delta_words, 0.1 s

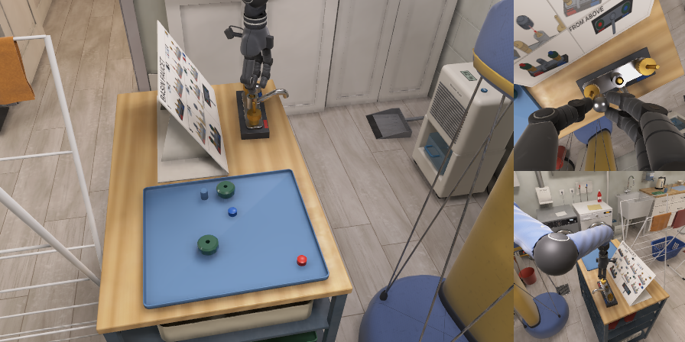R -4 681 1083, 0 100 0, 40 0 92, 19, tips 0 -22 176, 15 20 178, -15 20 177. Camera 837, 0 69 73, 100 0 0

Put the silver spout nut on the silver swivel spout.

R left 6 away 33 ccw 19 close 15t500509497i500494498m500494498
